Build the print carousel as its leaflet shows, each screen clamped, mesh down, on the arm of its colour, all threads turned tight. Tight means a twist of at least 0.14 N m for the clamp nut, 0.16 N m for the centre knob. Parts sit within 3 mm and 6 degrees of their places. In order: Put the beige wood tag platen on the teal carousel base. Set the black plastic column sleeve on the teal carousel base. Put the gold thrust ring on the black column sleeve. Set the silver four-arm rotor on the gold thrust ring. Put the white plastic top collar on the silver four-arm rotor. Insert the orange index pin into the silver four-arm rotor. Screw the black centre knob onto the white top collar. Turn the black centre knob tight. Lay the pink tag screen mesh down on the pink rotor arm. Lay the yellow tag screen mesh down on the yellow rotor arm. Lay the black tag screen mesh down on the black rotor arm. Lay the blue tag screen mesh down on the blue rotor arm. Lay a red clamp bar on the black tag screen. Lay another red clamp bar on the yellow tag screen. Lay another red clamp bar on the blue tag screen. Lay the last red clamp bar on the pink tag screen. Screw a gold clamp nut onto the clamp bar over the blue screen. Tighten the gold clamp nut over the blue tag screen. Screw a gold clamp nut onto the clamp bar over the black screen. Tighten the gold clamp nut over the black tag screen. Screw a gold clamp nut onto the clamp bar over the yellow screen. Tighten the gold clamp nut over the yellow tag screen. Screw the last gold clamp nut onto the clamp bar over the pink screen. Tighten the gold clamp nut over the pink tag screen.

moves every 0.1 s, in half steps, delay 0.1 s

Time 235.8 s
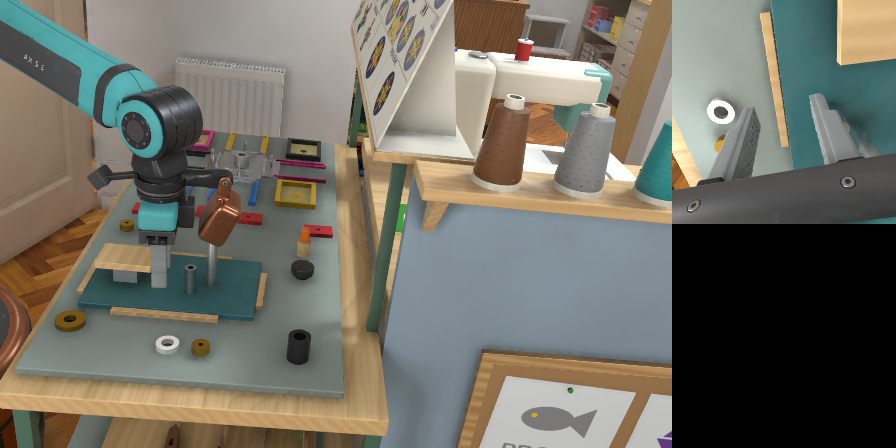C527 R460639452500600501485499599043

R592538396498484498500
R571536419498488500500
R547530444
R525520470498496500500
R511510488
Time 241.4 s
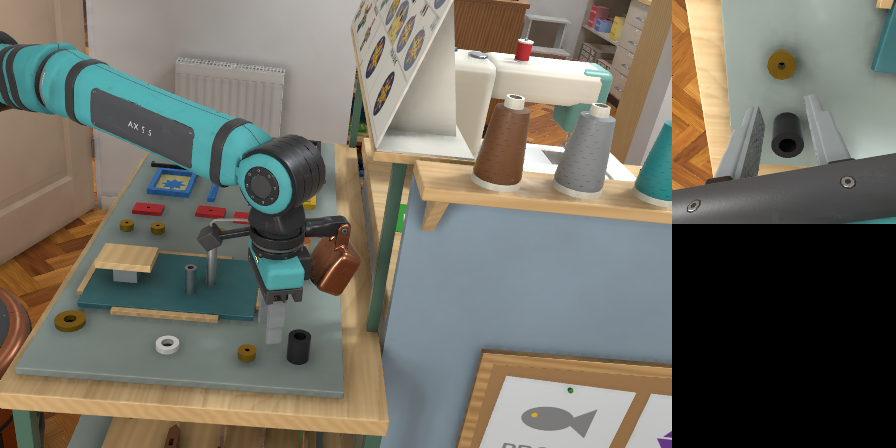C527 R501641437500600500464500593035

R553494512500480500500
R529502508500488500500
hold
hold
hold
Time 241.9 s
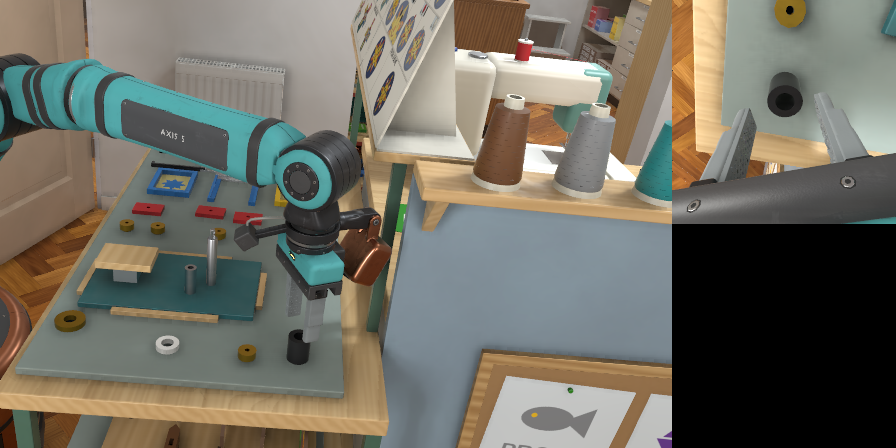C527 R508641439500600500456500590050

hold
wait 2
R497512501
R495530502
R495542502
R496542503
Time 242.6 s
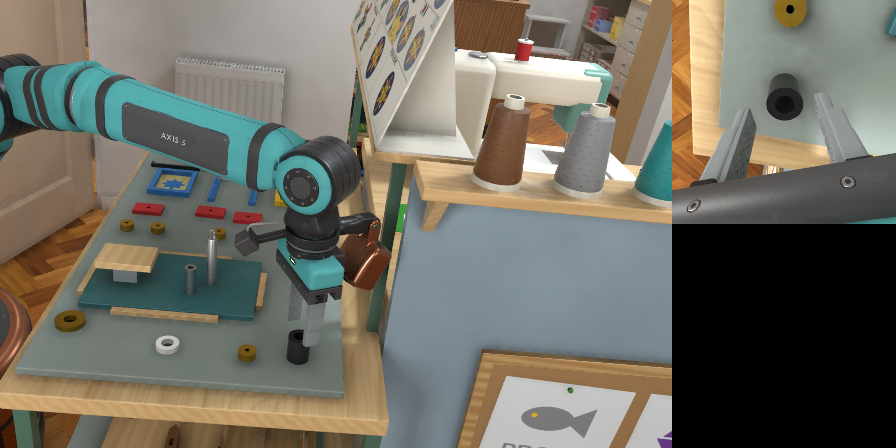C527 R508645439500600500456500590050

R496528503
hold
R497504501
hold
hold
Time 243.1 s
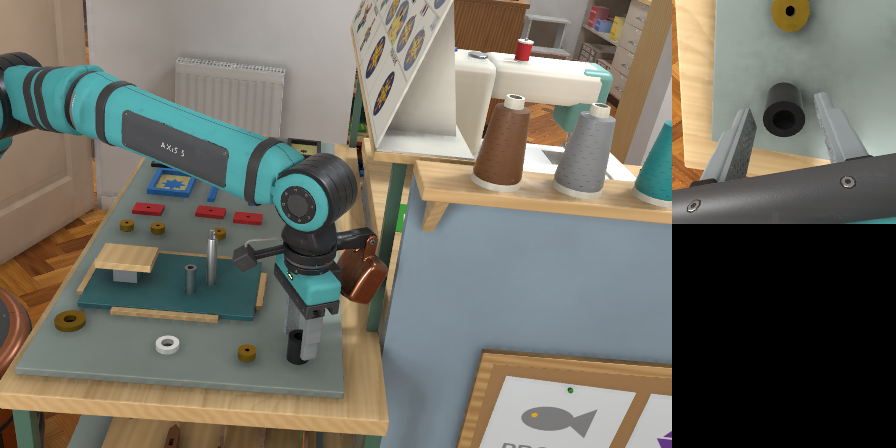C527 R507649439500600500456500590050

R499498502500500500460
R499496502500500500460
R499496502500500500460
R497496501500500500470
hold
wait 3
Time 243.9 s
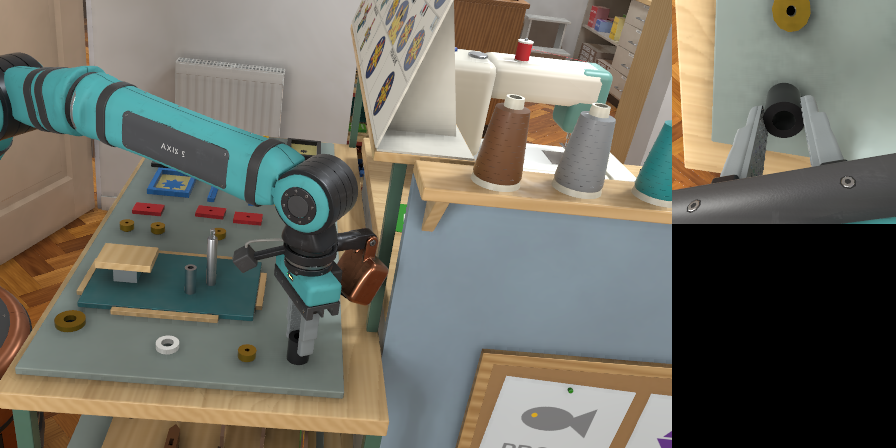C527 R507649439500600500456500590029

R492476507
R486454515
R464432538
R440422562
R419418583
R406414596
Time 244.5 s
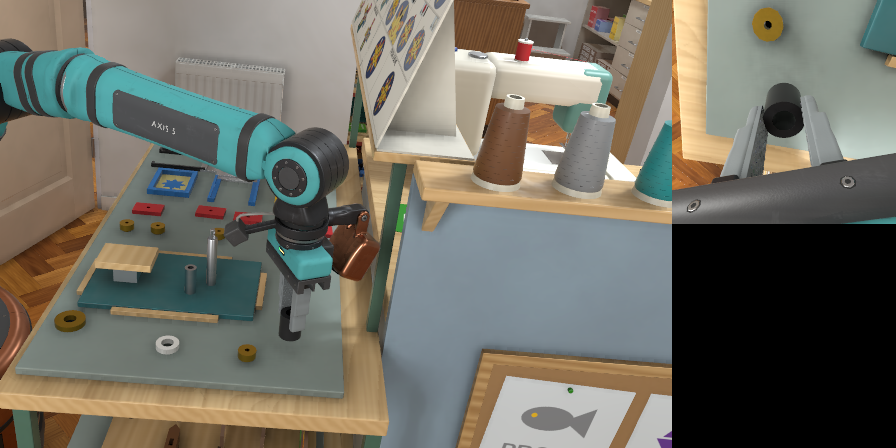C527 R501639446500600500456500590029

R401414601
R400414602
R400414602
R400418602
R406436596
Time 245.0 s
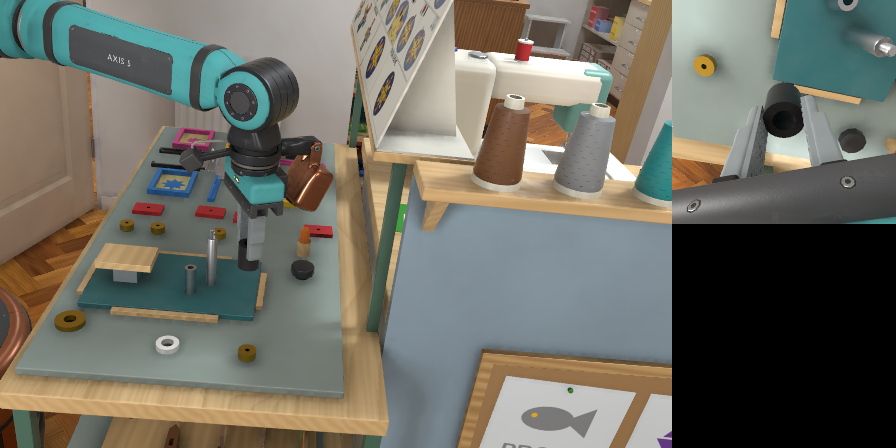C527 R483623465500600500456500590029

R415458585
R434486566
R455504545
R474510525
hold
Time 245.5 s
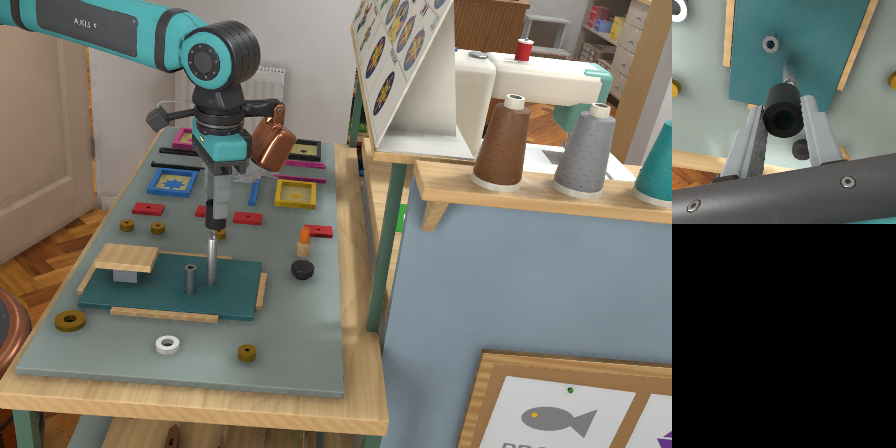C527 R471620476500600500456500590029

hold
R496498503
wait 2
R499510502
R499522502
R499534502
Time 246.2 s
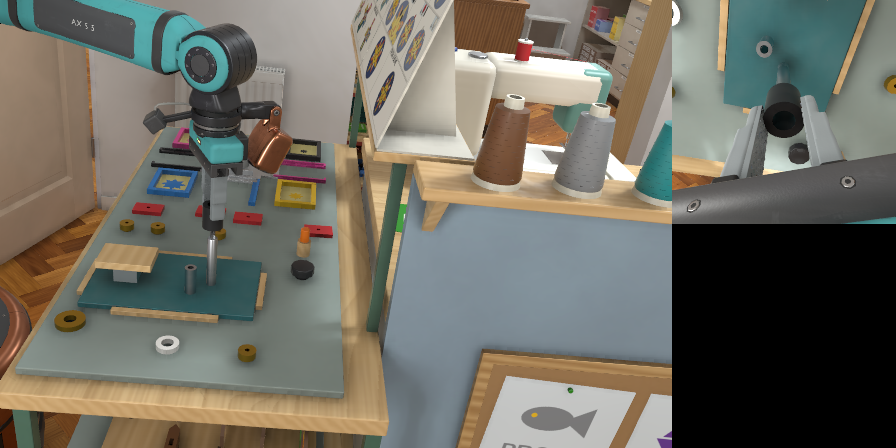C527 R470621477500600500456500590029

R499540502
R499550502
R497564501
R497578501
R497584501
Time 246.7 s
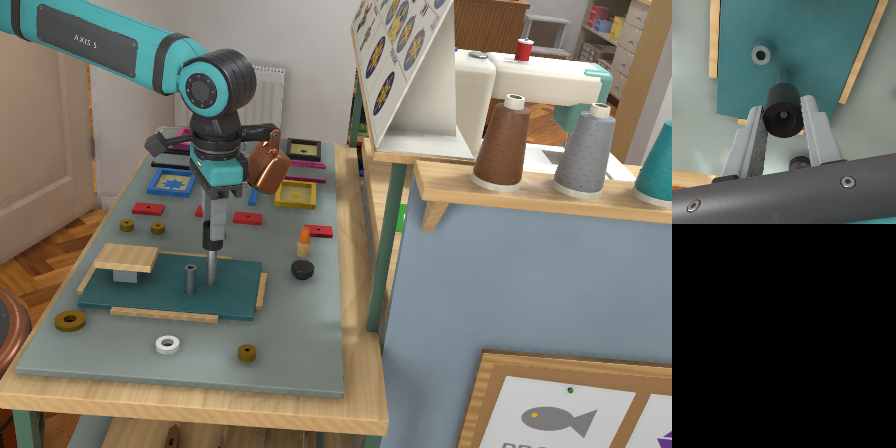C527 R471632477500600500456500590029

R497580501
R499568502
R499550502
R497534501
R497518501
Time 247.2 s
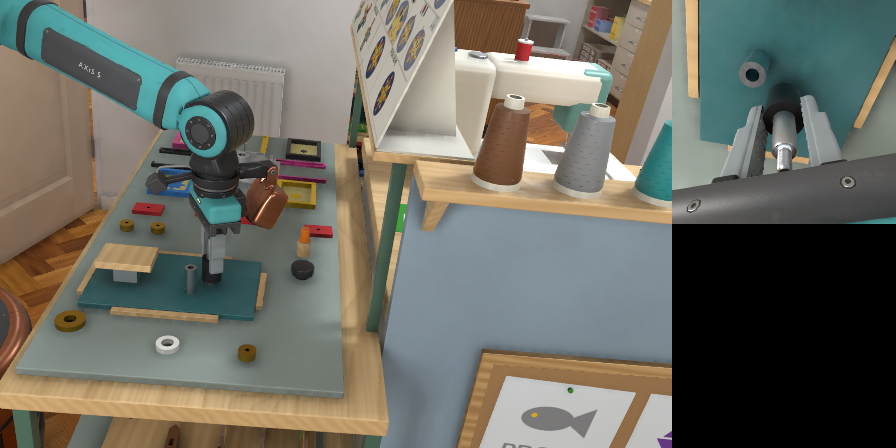C527 R471645477500600500456500590029

hold
hold
hold
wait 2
R496498503500500500513
hold
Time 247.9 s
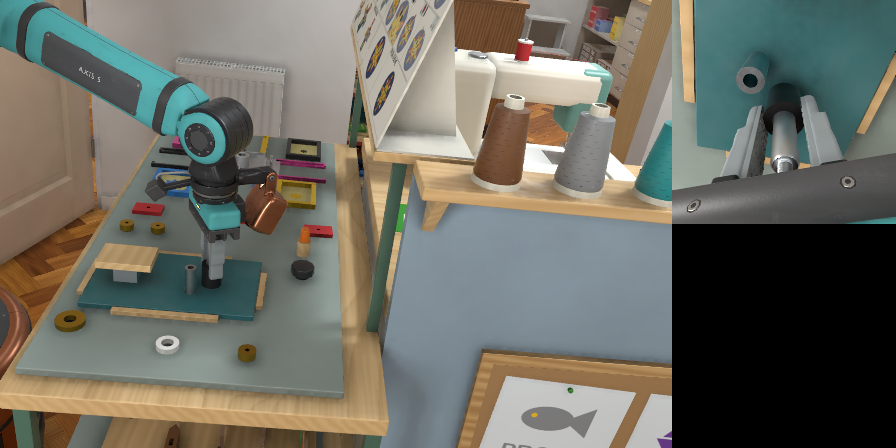C527 R471646477500600500456500590032

hold
R499496502
hold
hold
hold
R497468501
